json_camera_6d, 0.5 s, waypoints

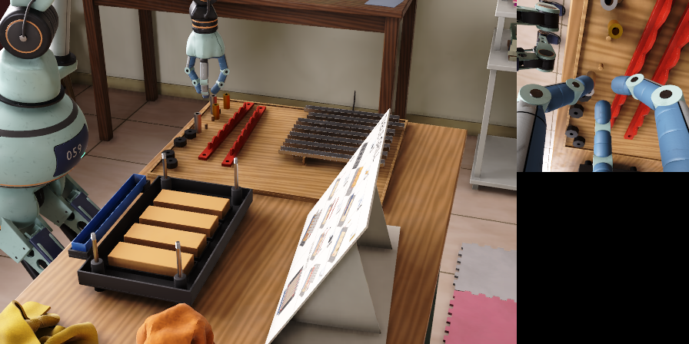R -125 -200 1803, 0 88 47, 84 26 -48, 22, tips 0 -19 147, 16 9 146, -16 10 146. Base. Camera 1585, -1 -87 -48
{"arm": {"position": [-0.125, -0.200, 1.803], "rotation": [0.542, -0.396, 0.741, 0.840, 0.261, -0.475], "gripper": 0.022, "thumb": [0.000, -0.019, 0.147], "index": [0.016, 0.009, 0.146], "middle": [-0.016, 0.010, 0.146]}, "base": [0.000, 0.000, 0.000]}

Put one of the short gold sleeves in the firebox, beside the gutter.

{"arm": {"position": [-0.108, -0.209, 1.855], "rotation": [0.568, -0.397, 0.721, 0.823, 0.270, -0.500], "gripper": 0.023, "thumb": [0.000, -0.020, 0.147], "index": [0.016, 0.010, 0.146], "middle": [-0.017, 0.010, 0.146]}, "base": [-0.001, 0.000, 0.000]}
